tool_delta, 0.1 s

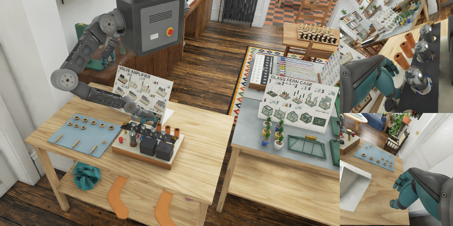R -398 882 1585, 1 100 1, -63 1 -78, 34, tips 15 22 125, 24 72 126, 7 71 126, -10 40 66. L -97 1035 1122, 3 100 -1, -91 2 -42, 48, tips 15 -15 124, 24 -78 126, 6 -78 126, -10 -41 66. Base. Camera 1936, 2 63 77, 100 -3 0

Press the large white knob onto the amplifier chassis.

R500500500t500499500i500500500m500500500r500500500 L500500469t500500500i500500500m500500500r500500500 B500500500
